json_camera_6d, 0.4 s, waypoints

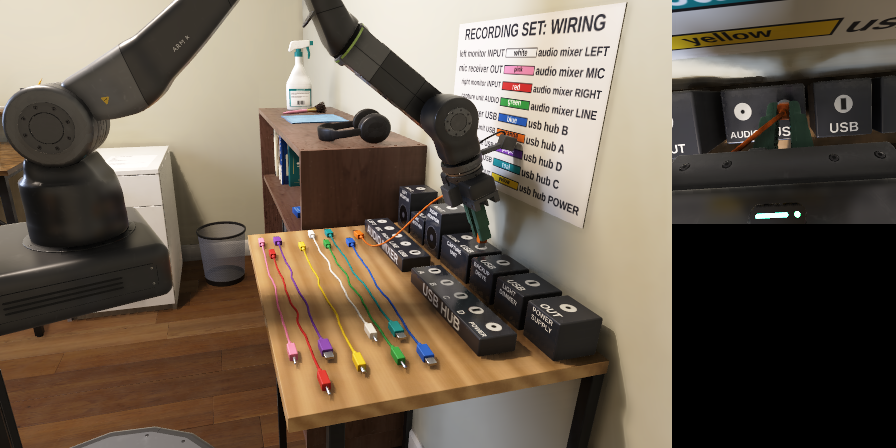R 269 14 859, 36 84 40, 25 33 -91, 11. Base. Camera 1153, 0 -94 -34
{"arm": {"position": [0.269, 0.014, 0.859], "rotation": [0.899, -0.428, 0.093, 0.250, 0.327, -0.911], "gripper": 0.011}, "base": [0.000, 0.000, 0.000]}

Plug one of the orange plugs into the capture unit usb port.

{"arm": {"position": [0.269, 0.025, 0.863], "rotation": [0.900, -0.427, 0.093, 0.250, 0.328, -0.911], "gripper": 0.000}, "base": [0.000, 0.000, 0.000]}
